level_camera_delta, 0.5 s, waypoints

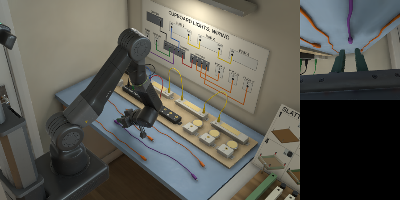R -127 1184 1365, -58 56 59, -71 0 -70, 21. Camera 1233, 1 61 79, 100 -1 0

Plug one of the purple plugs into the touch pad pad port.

R478532519500500500500
